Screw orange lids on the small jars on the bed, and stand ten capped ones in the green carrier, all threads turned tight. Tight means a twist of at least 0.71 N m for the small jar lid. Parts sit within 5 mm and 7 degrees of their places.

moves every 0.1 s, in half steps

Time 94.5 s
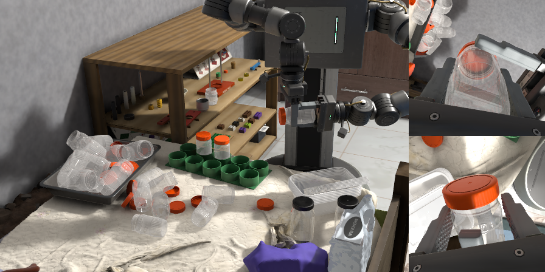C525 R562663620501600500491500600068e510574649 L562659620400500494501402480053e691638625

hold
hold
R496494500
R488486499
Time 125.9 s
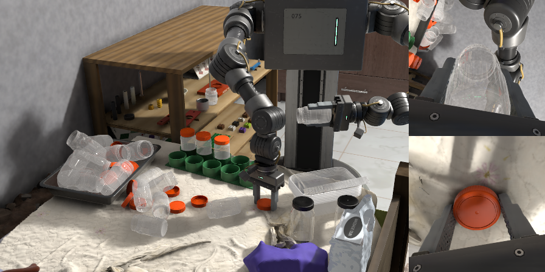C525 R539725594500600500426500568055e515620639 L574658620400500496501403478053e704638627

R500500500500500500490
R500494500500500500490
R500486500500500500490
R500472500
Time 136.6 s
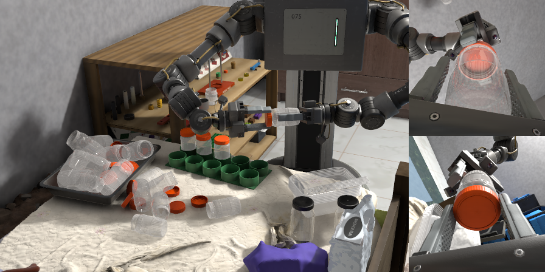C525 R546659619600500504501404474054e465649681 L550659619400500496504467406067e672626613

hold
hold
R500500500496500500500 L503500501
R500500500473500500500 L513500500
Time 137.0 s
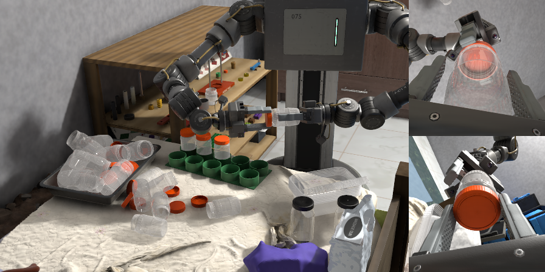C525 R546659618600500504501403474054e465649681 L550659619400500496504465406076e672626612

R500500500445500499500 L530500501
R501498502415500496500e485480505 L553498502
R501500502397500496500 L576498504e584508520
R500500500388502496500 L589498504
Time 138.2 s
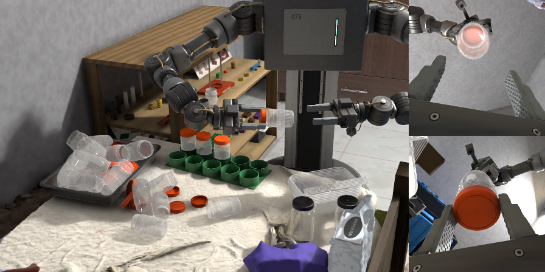C525 R540660622599512503503449586054e455636686 L577658620400500496504518402076e702628622

R440514544499498538500 L500500500609500503500
R434516547500498540500 L500498500610500504500
R433516545499498538500 L500500500610500504500e505512506
R433514545498500539500 L500500500609500503500
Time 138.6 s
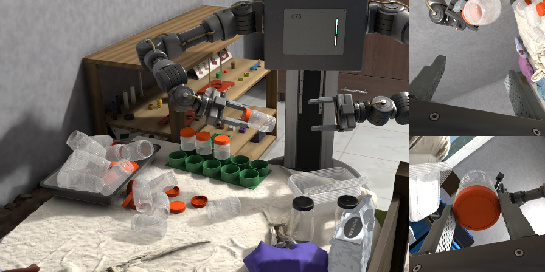C525 R527663632592538504516453587054e448624693 L577658620400500496502583444076e703630623

R433514545499500541500 L500500500607500504500e502506504
R432514546500498540500 L500500500607498504500
R431514544499498538500 L500500500610500504500
R431514544499500538500 L500500500612500504500e505508504
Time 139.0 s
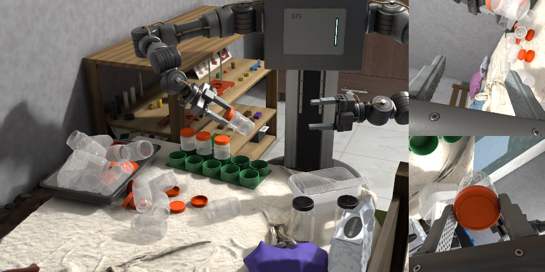C525 R512666641578563503529460587054e443614701 L577658620400500496499598518076e704632625

R432514546500500540500 L500500500609500503500
R430512547499500541500 L500500500609500503500e502506504
R431510544498498539500e487462531 L502500499607500504500
R428510544500498540500e492458529 L502498499610500504500
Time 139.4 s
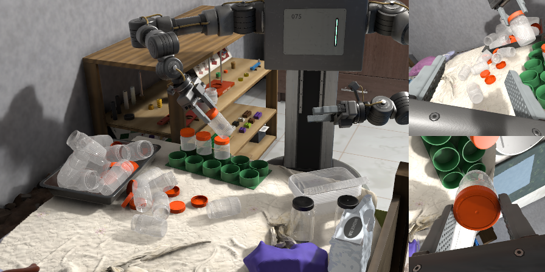C525 R498669651557582502539471588054e441608709 L577659620400500496497556582076e705634625

R428510544500500540500e493460530 L501498502610500504500e503508505
R427510546499500541500e493464535 L501500502612500504500
R427508546498500539500e498468532 L498498501609500503500
R427510546500500540500e495478530 L498504501609500503500
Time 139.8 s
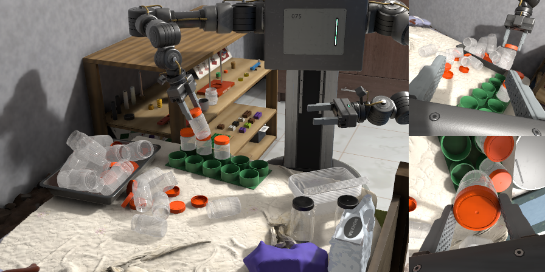C525 R482671660531595501545484588054e439600716 L577658620400500496496481598076e705635626

R430508543499500538500e498476528 L500500500610500504500
R435506540500500536500e499468525 L502500499610498504500
R444504535500500531500e498470523 L502498499607500504500
R459502525500500522500e499480516 L500498500591500503500
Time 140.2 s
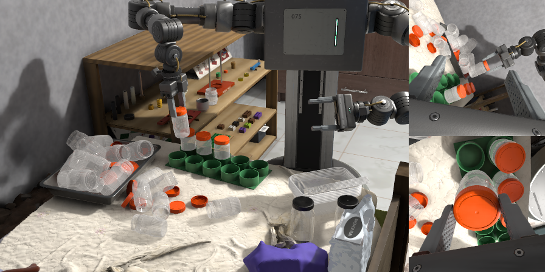C525 R470672668509600501547495588054e439595721 L577658620400500496497423563076e706637628

R474502515500500513500e499486512 L500500500571500502500
R488502506499500507500e503490501 L500502500541500501500
L500500500
hold
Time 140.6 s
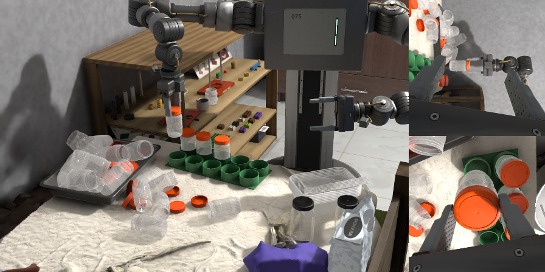C525 R465673671500600500548500588054e439593723 L577659620400500496499403525076e706638628

hold
hold
R501506502 L500500500516500501500
R501518502 L500500500534500501500
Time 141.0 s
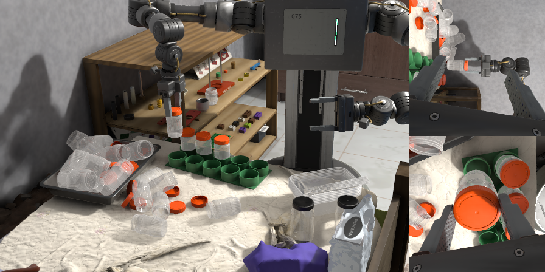C525 R465674671500600500547500588054e439593723 L577658620400500496499402518076e706638628

R500536500501500497500 L500500500550500501500
R500554500 L500500500559500501500
R500572500501500497500 L500500500555500503500
R500582500 L500500500544500502500e501504502
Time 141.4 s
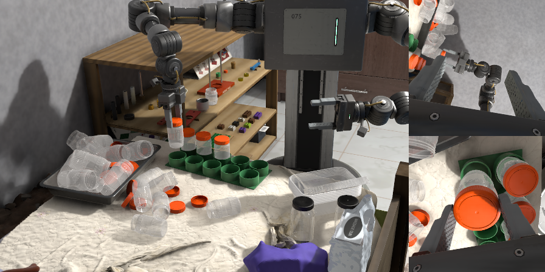C525 R465686671502600501547498588054e439596721 L577658620400500497501402479076e707640629

R500582500 L502500499525500501500
R500574500e498534487
R500554500e497534495
R499536503
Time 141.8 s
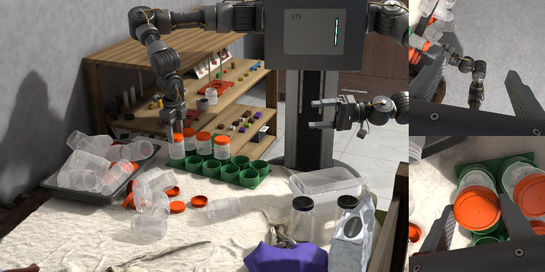C525 R465700671502600501547498588054e439603718 L577658620400500497501404472076e707640629

R500522500
R500512500500500500510
hold
hold
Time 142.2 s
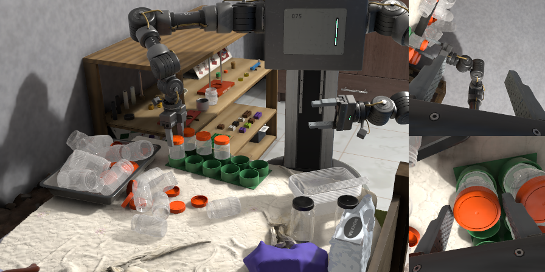C525 R465702671502600501547498588063e439604717 L577658620400500497501404473076e707640629

hold
hold
hold
hold
R500488500
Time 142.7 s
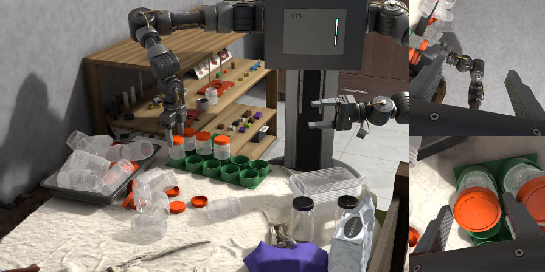C525 R465702671502600501547498588064e439604717 L577658620400500497501404473076e707640629

R503474496500500500508
R507464483
R511460465
R518464439500502500500 L500500500
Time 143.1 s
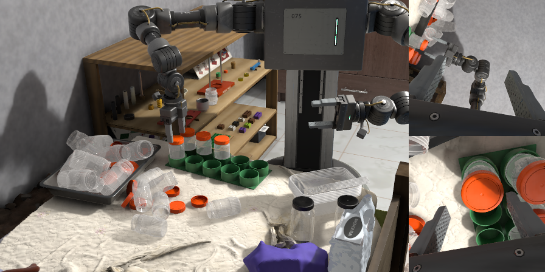C525 R466696667502600501548499588072e439602715 L577658620400500497501404473076e707640629

R525474417
R530488401501502502500
R532496392e538482389
R535500388500504500500e544486392
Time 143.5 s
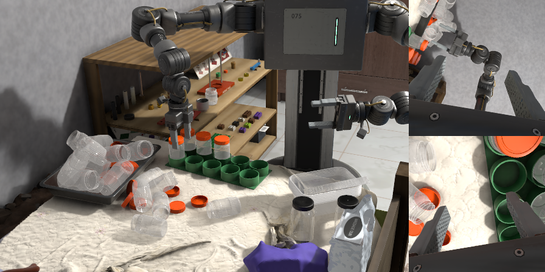C525 R473693645501600501549498587072e445598695 L577658620400500497501404473076e707640629

R535500388e551490398
R534500391498502501500
R535498388498502501500
R535502388498502501500
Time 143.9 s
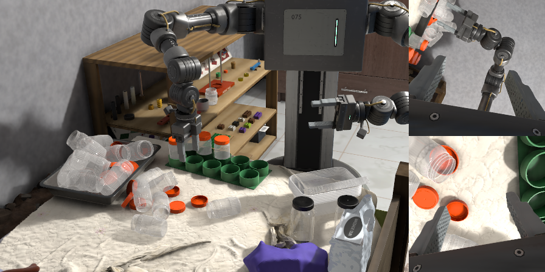C525 R480693622501600501551499586072e457598675 L577658620400500497501404473076e707640629

R533508393499504503500
R528522409
R522540428498502501500
R511562456498502501500
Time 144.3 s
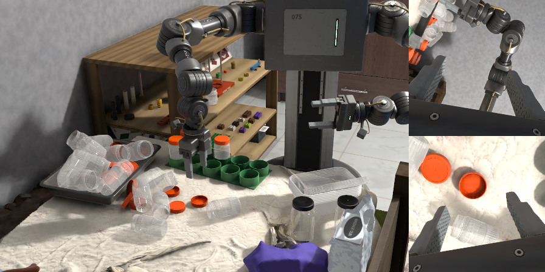C525 R486699604501600501553499585072e471602658 L577658620400500497501404473076e707640629

R504574478
R499566494498502501500
R499548498
R498524501
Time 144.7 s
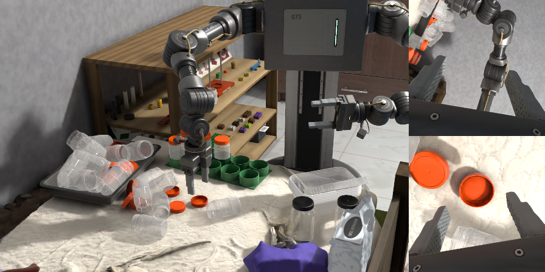C525 R486711602500600500553500584072e476611655 L577658620400500497501404473076e707640629

R500508500
hold
hold
R501508502e504496498
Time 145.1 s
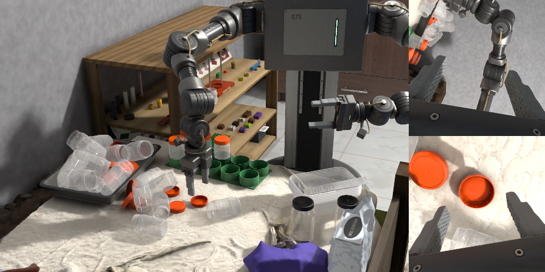C525 R486711602500600500554500584072e476612655 L577658620400500497501404473076e707640629

R500520500e507508496
R500534500e511520495
R500546500
R501548502
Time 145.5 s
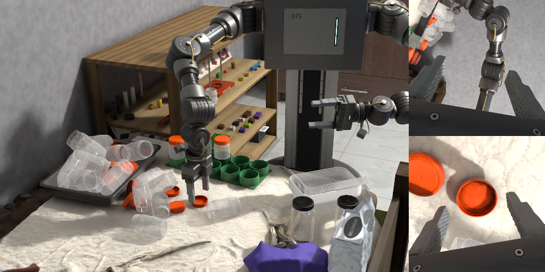C525 R487719602500600500554500584072e478616654 L577658620400500497501404473076e707640629

R501544502
R500530500
R500518500
hold
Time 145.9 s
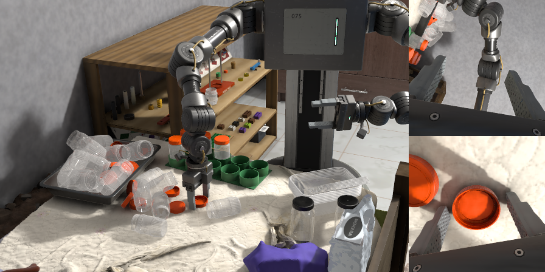C525 R487725602500600500553500584072e480621653 L577658620400500497501404473076e707640629

hold
R499498498500500500460
R500500500500500500460
R500500500500500500460
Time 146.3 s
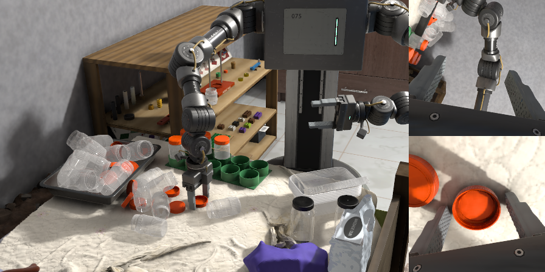C525 R487725602500600500553500585063e481621653 L577658620400500497501404473076e707640629

R500500500500500500460
R500500500500500500460
R500500500500500500490
R500498500500500500490
R500490500500500500490
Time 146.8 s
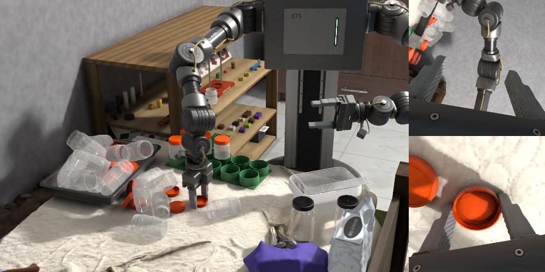C525 R487725602500600500553500585055e481621653 L577658620400500497501404473076e707640629

R500480500
R500462500499500498500
R503446501501500493500
R504434500501500484500
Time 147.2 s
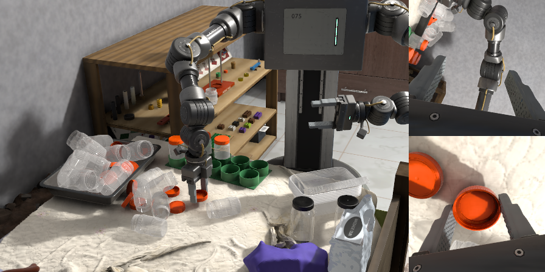C525 R487718602502600500553499585055e477616654 L577658620400500497501404473076e707640629

R508428503502500477500
R518428504502500468500
R530434507501500463500
R543442509501500459500
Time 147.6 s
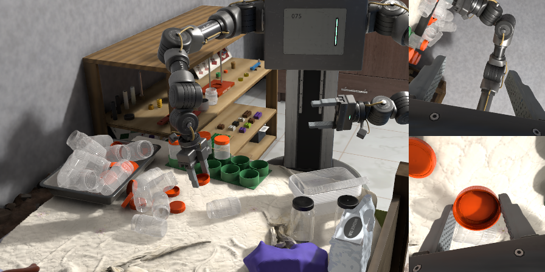C525 R490703603523597501552487584055e471609659 L577658620400500497501404473076e707640629

R552448514501500459500
R558450517501500459500
R565452521502500461500e473502527
R566452520503500458500e477504525
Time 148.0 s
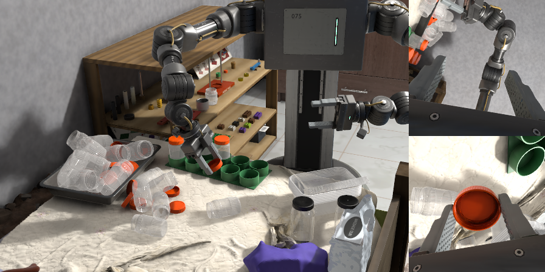C525 R502693606549587502546472584055e465609665 L577658620400500497501404473076e707640629

R565452518501500459500
R565450518501500459500
R565452521501500459500
R564450519501500459500
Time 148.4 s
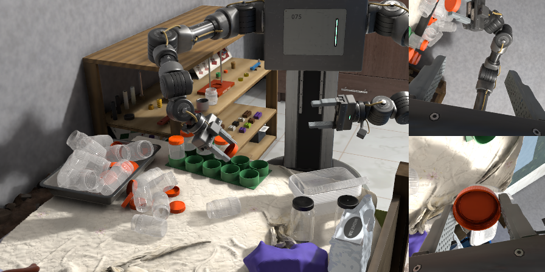C525 R516682610572569503536459584055e460612670 L577658620400500497501404473076e707640629

R562450520501500459500
R561450518501500459500
R561450518501500459500 L498500501
R561448518501500459500 L489500501
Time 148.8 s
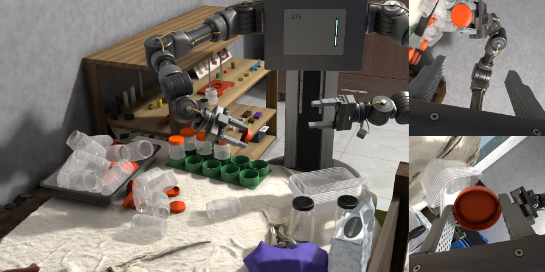C525 R529672614589546503523449583055e457620676 L577658620400500497501404473076e707640629

R561448518501500459500 L478500500
R560452516501500459500 L456500498
R559458515502500461500 L438500498e443510475
R558468513501500463500 L427500497e431512475
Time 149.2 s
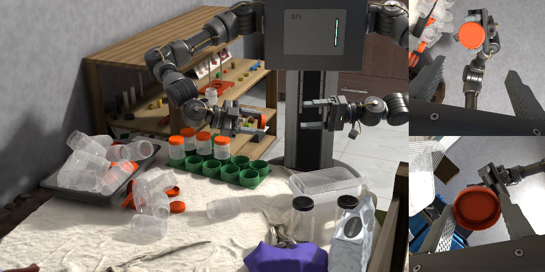C525 R541662618598519504507444582055e457632680 L569659620400500497501404473076e699642626

R551478508500500469500 L429498498500498500500e430512477
R539488505502502477500 L443500498
R523494502502502486500 L462500499
R512496501501500493500 L482500500
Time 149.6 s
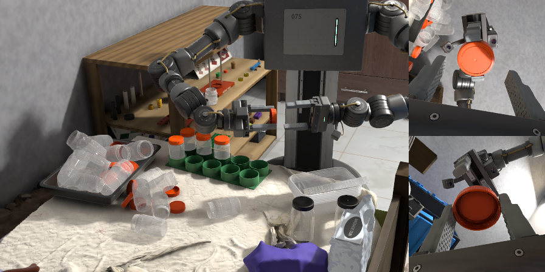C525 R550659619600501504498443582055e460641682 L556658619400500496501404473076e687644622

L496500500
hold
hold
R504500500 L494500501
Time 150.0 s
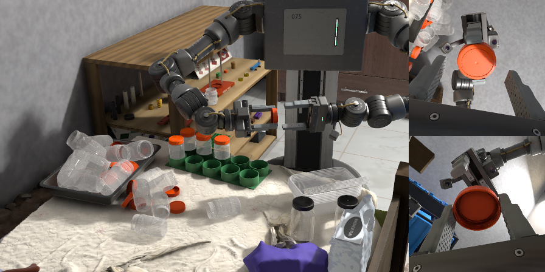C525 R550658619600500504497443582055e460642682 L556658619400500496501404473076e687644622

R509500500 L489500501
R513500500 L484500499
R516502501 L481500498
R514500502 L484500499
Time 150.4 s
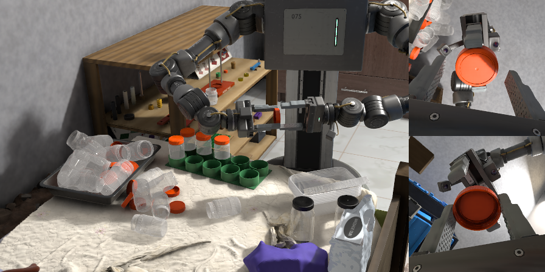C525 R553659619600500504497443582055e461642681 L553658619400500496501404473076e684645622

R512500501 L489500501500500500460
R504500500498498501500 L494498501500500500460
L496498500500500500460
R500498500500500500500 L497500499500500500460
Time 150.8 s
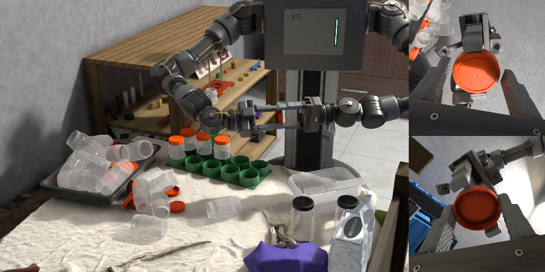C525 R554659619600501505496443582055e462642680 L551658619400500496501404473058e682645621

L500500500500500500460
L500498500500500500490
L500500500498500501490
L500500500498500501490
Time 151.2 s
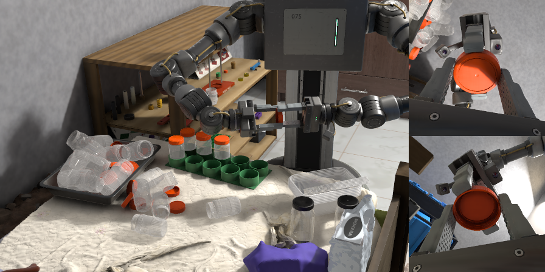C525 R554659619600501504497443582055e462643680 L551658619400500496501404472054e682645621

hold
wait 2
R500500500502500499517
hold
hold
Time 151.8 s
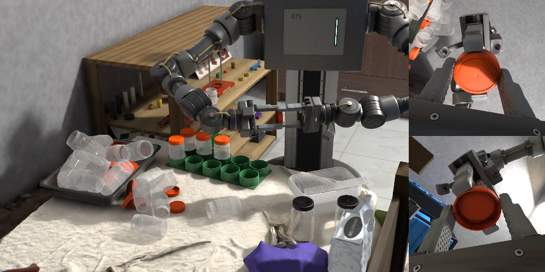C525 R554659619600500504497443582064e462643680 L551658619400500496501404473054e682645621

hold
R502500499500500500500 L500500500
hold
R498500501 L506500499
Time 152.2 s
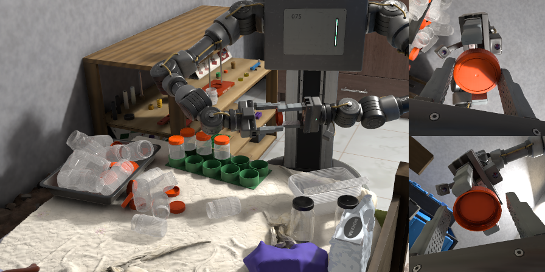C525 R554659619600500505497443582072e462643680 L551658619400500496501404473054e682645621

R494500501 L519500502
R488500499 L537500501e534490505
R481500498 L553498502e552486509
R474502498497500504504 L559498501e556488514
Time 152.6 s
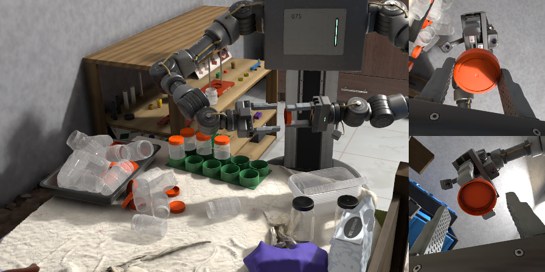C525 R551659619600501504497443582072e461642681 L559658619400500496501404473054e689644622

R470508495496500509500 L554500504e550490515
R469516489490498516500 L538500503
R469526480485498523500
R470532477483498529500
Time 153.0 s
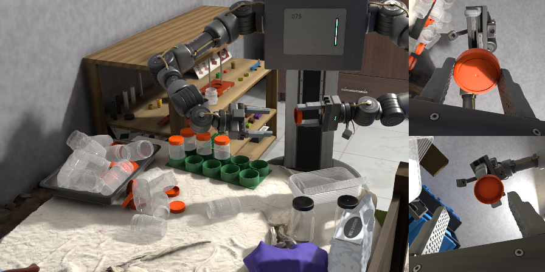C525 R546662617599511505502449586076e460635679 L566658620400500496501404473054e696642625

R469536475481498532500
R468536473480496535500 L500500500
R470536473480494535500
R470536473480492535500
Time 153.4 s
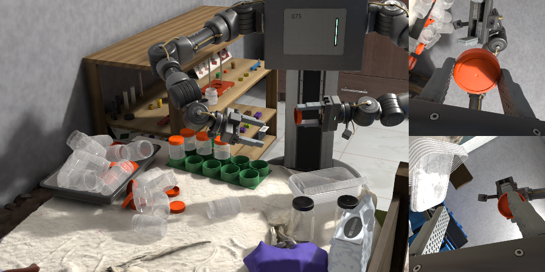C525 R538671610593538504510465593076e461625672 L566658620400500496501404473054e696642625

R468538473480492535500
R466536473482492536500
R466536473482490536500
R468534472482490536500e523454466
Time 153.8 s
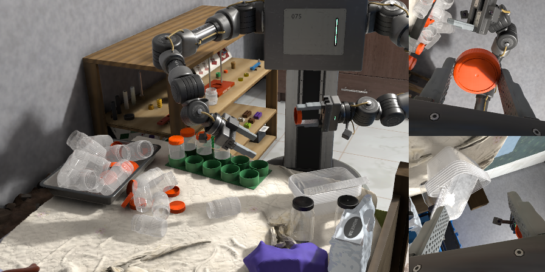C525 R531678605580560503510480598076e465615665 L566658620400500496501404473054e696642625

R466536473482488536500e527456468
R467534474484488535500
R467534474484486535500
R466534473487486536500
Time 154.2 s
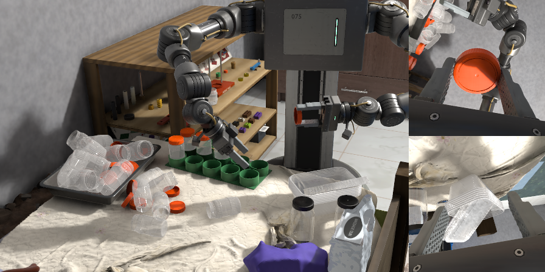C525 R524685599562578502504494600076e471608659 L566658620400500496501404473054e696642625

R464534473487484536500
R464534473487484536500
R464532473490484537500
R463532472491484536500
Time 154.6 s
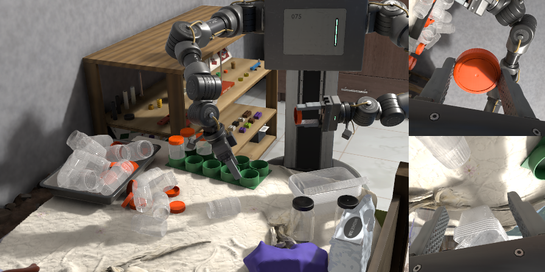C525 R516692593540592501493502600076e479603652 L566658620400500496501404473054e696642625

R463530472491482536500
R464532473491482536500
R464530473493482535500
R464530473495482534500e554518470
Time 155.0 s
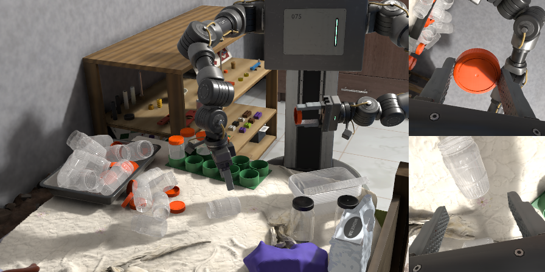C525 R510698588519598500481504598076e490603646 L566658620400500496501404473054e696642625

R465526475497484533500e554524475
R472524481497486529500e545524482
R478516484497488521500e536520486
R487510491498492514500
